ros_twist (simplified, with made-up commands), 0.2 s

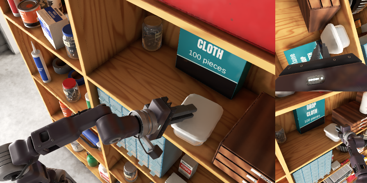R 477 -278 1412, 89 -27 -37, -36 11 -93, 12. Camera 60 -478 2027, 46 44 -77, 68 -73 -2

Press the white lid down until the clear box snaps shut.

twist: {linear: {x: -0.167, y: 0.053, z: 0.051}, angular: {x: 0.00, y: 0.01, z: -0.01}}
gripper: {position: 0.041}
